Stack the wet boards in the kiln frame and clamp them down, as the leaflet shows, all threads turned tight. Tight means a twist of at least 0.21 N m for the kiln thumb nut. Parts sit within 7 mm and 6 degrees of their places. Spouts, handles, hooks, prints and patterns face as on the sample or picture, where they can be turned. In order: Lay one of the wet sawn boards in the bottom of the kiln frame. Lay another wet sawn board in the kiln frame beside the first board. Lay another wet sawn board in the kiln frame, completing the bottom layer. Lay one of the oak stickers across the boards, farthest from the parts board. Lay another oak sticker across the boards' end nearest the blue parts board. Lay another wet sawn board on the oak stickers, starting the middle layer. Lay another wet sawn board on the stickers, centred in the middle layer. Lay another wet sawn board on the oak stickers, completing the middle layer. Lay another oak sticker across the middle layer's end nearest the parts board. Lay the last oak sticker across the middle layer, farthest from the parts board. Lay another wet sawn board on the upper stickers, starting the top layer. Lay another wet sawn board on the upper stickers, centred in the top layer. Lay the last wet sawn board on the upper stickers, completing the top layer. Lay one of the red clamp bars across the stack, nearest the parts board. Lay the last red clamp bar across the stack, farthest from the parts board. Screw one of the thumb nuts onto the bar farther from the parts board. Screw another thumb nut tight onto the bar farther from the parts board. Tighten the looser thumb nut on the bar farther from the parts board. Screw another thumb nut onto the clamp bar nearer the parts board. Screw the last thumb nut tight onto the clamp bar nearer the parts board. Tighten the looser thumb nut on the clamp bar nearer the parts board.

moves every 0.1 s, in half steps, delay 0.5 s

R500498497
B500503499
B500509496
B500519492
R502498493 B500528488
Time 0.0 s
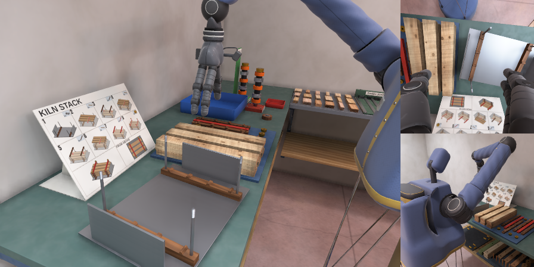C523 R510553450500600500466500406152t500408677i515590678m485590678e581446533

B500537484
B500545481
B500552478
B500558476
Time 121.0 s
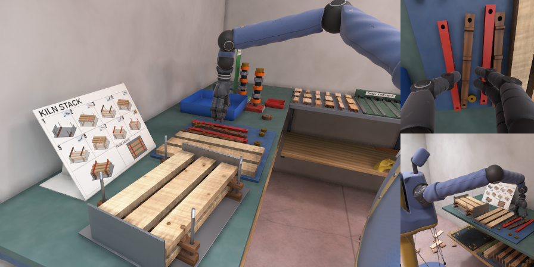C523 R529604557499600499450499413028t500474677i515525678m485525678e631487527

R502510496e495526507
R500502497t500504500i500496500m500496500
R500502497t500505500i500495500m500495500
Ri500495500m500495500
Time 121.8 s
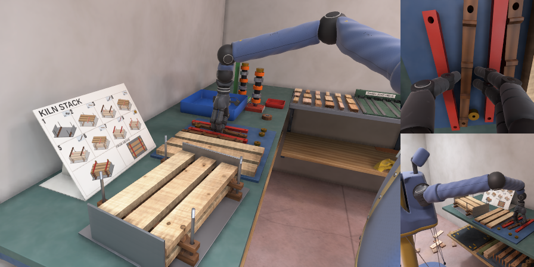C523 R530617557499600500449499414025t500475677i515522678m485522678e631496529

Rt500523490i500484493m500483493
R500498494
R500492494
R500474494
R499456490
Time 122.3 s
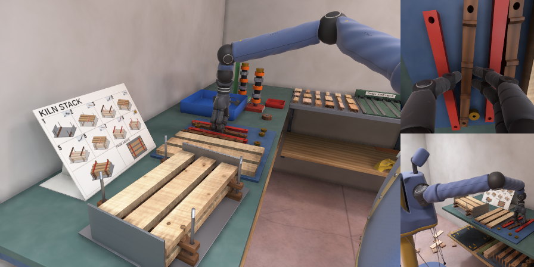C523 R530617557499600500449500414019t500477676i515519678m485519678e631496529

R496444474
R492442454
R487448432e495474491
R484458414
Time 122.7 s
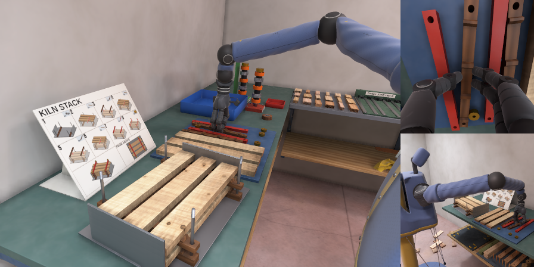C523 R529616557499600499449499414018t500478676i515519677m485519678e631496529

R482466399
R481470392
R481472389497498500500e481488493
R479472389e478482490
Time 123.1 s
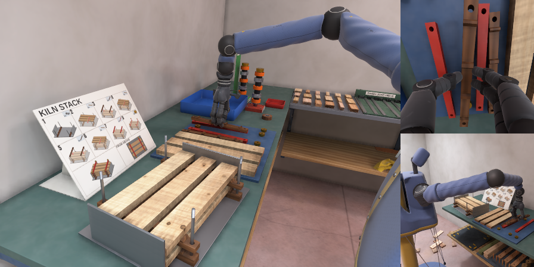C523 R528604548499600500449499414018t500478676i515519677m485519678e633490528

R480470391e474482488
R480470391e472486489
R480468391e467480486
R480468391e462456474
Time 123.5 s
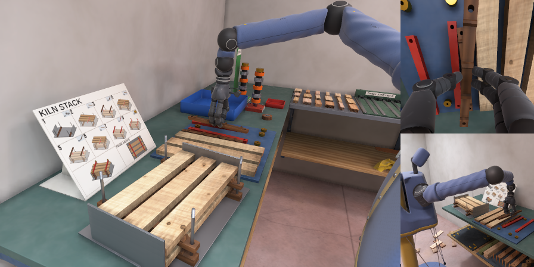C523 R524598526499600500450499414018t500478676i515519677m485519678e631486526

R479468389e461452470
R480466391e462466474
R478466392497498500500e460478479
R480466394e458480478
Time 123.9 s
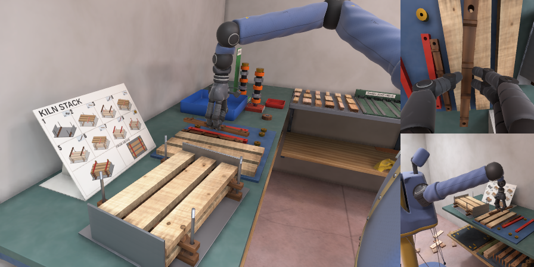C523 R520593503499600500450499413018t500478676i515519677m485519678e625481523

R480468394e456482477
R480468394498500501500e454482474
R480468394e454482474
R481470398497498500500e455484473
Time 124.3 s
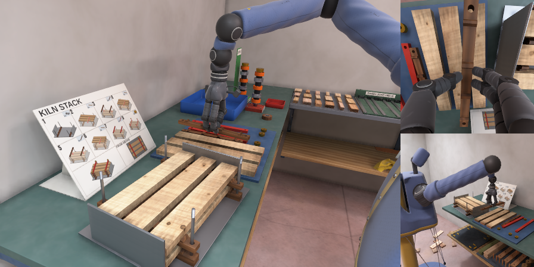C523 R516586480499600499450499413018t500478676i515519677m485519678e616471516

R485478415497498500500e461490476
R489484435e472494482
R492488460e482498492
R497492479e493502498
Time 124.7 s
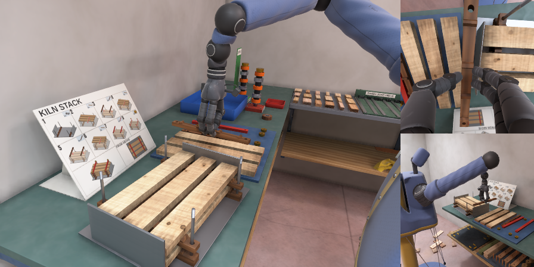C523 R512580458498600499450498413018t500478676i515519677m485519678e606466510

Re500504503
hold
hold
R499498496
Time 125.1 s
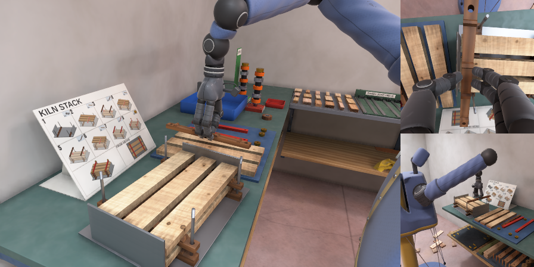C523 R510577444498600498451498413018t500478676i515519677m485519678e599463505

hold
R499498496
R499498496
hold
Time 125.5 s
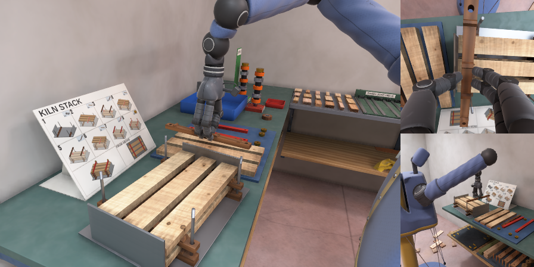C523 R510576443498600498451497413018t500478676i515519677m485519678e598463505

hold
hold
hold
hold
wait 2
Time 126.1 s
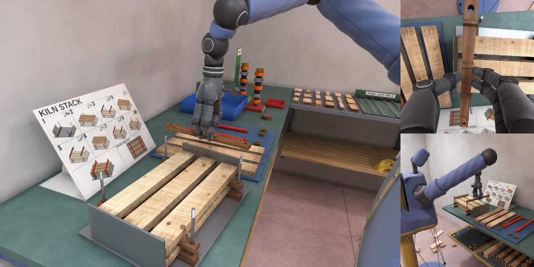C523 R509577443498600498451497413018t500478676i515519677m485519678e598463504

hold
R502498499
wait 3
R498498491
R495500485
R489506475
R484510469498500501500
R488514474
R494516484
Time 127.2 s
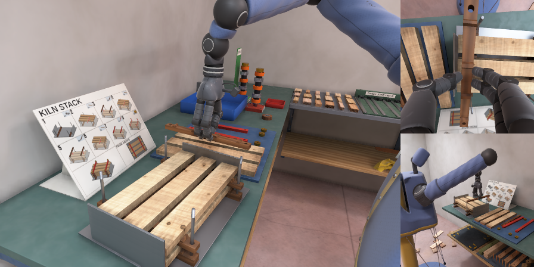C523 R509577442498600498451497413018t500478676i515519677m485519678e598464504

R499516493501500502500
R502516496e494508502
R502512496e497506503
R500506497
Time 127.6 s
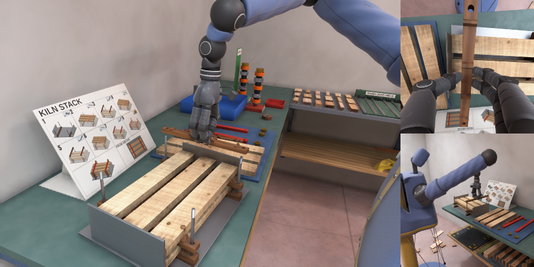C523 R507579438498600497451496413018t500478676i515519677m485519678e593465503

hold
hold
hold
R502502496
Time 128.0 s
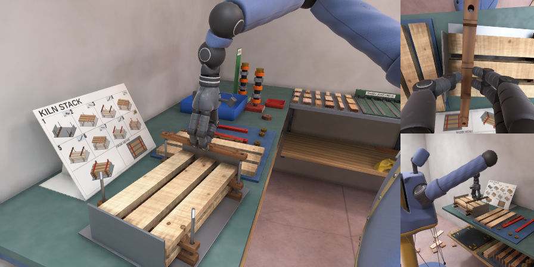C523 R507583437498600498451497413018t500478676i515519677m485519678e592467503

R502510496
R500526497t500520492i500484494m500483493
R500540497
R500546497
R500546497e487526506
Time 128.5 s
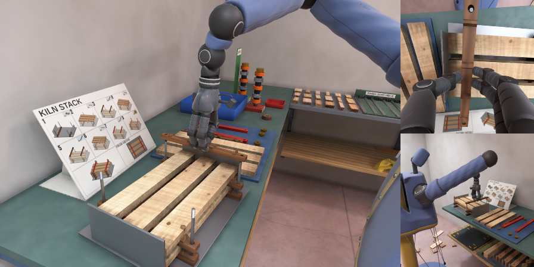C523 R507584437497600497451497413018t500478676i515519677m485519678e591467503

R500536497
R502522496t500515494i500488495m500487495
R500512497t500505499i500496499m500496499
R500504497t500499500i500501500m500501500
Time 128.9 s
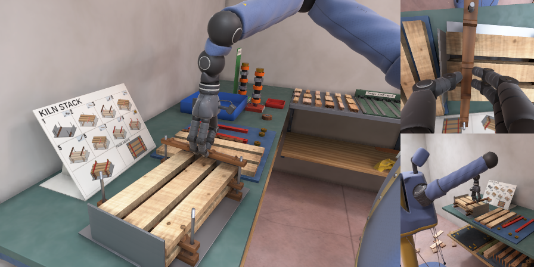C523 R507591437498600497451497413018t500478676i515519677m485519677e589472505

R500500497t500498500i500502500m500502500
Rt500497500i500503500m500502500
R502498499
R502496499
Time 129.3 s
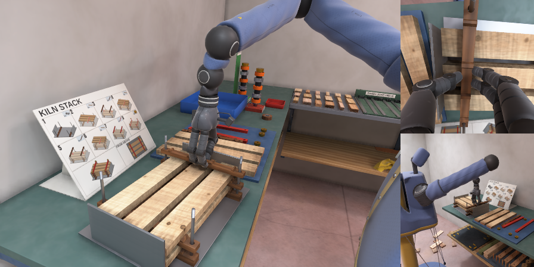C523 R507598437498600497451497413018t500478676i515519677m485519678e587475505

Rt500498500
hold
Rt500501500
Ri500501500m500502500
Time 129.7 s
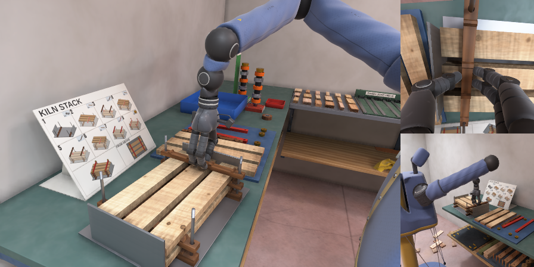C523 R506598437498600498451497413023t500476676i515522678m485522678e587475505

Rt500500501i500502500
R500494497m500503500
R500488497
R500474503t500499500i500501500
R501462510
R505456530
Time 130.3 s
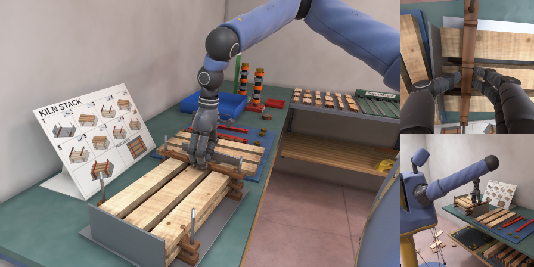C523 R507598437497600497451497413025t500475676i515523678m485523678e587475505

R507458552t500504500i500496500m500496500
R508470577502498499500t500511500i500489500m500488500e552488521
R511486596502496499500t500505498i500496499m500496499e555496524
R512498606502496499500t500502500i500498500m500498500e556506528
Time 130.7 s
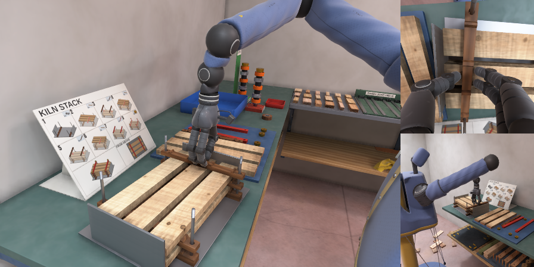C523 R507594438497600497451496413028t500474677i515525678m485525678e589473505

R513504607502496499500t500502500i500498500m500499500e552514529
R512510609502496499500t500509498i500493498m500492498e543516526
R514514609503496500500t500502500i500498500m500497500e542518524
R514516609503494500500t500501500i500499500e538518523
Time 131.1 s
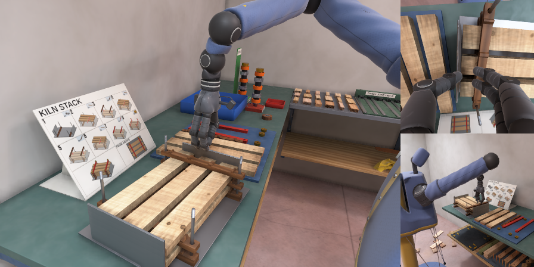C523 R508588454498600497452497412014t500481676i515518678m485518678e600470510

R514516609503494500500t500507497i500494498m500495498e535518520
R514514609504496499500t500501501i500499501m500499501
R513514607504496499500t500504499i500497499m500496499
R513516607503496500500t500509496i500493497m500492497
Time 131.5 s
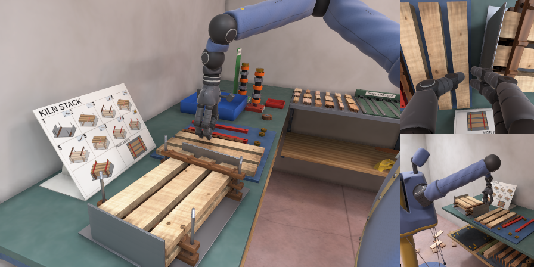C523 R511590478498600497455497411006t500486675i515515677m485514677e611473515

R515518606503496500500t500501500i500499500m500499500e516518513
R515518606503496500500t500505498i500496499m500496498e509512508
R514516599504496499500t500492504i500505503m500505503
R512516582
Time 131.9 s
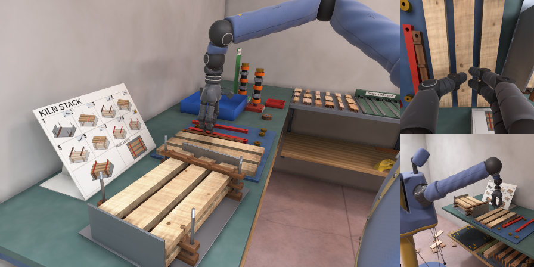C523 R513594503499600498459498409003t500487675i515513677m485513677e618477519

R508512562503498500500i500504502
R506506537
R503500516m500501500
hold
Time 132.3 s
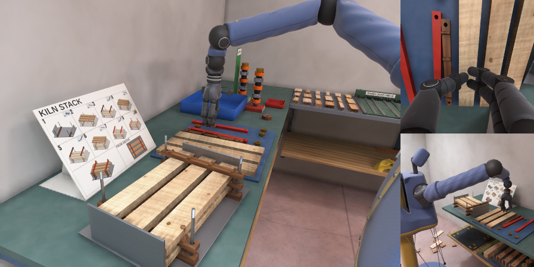C523 R516598526500600498462498408000t500492674i515510676m485509676e622480522

hold
hold
hold
hold
